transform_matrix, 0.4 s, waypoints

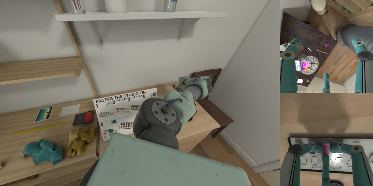R -100 -774 13, 10 -3 -99, -99 6 -10, 19, tips 0 -19 132, 16 9 133, -14 6 131. L 398 388 466, 0 0 -100, 0 -100 0, 142, tips 0 82 147, 71 -41 147, -71 -41 147. Base. Head -74 42. Camera 44 -83 683, 20 -71 -67, -96 -27 0
right matrix: -0.059 -0.993 0.098 -0.100 -0.998 0.056 -0.033 -0.774 0.028 -0.099 -0.995 0.013; gripper: 0.019; thumb: 0.000 -0.019 0.132; index: 0.016 0.009 0.133; middle: -0.014 0.006 0.131
left matrix: 1.000 0.000 -0.002 0.398 0.000 -1.000 0.000 0.388 -0.002 0.000 -1.000 0.466; gripper: 0.142; thumb: 0.000 0.082 0.147; index: 0.071 -0.041 0.147; middle: -0.071 -0.041 0.147
base: 0.000 0.000 0.000
head: -1.300 0.734

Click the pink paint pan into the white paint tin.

right matrix: -0.059 -0.994 0.097 -0.100 -0.998 0.056 -0.034 -0.774 0.029 -0.099 -0.995 0.028; gripper: 0.014; thumb: 0.000 -0.016 0.132; index: 0.013 0.007 0.131; middle: -0.013 0.008 0.131
left matrix: 1.000 0.000 -0.002 0.398 0.000 -1.000 0.001 0.390 -0.002 -0.001 -1.000 0.466
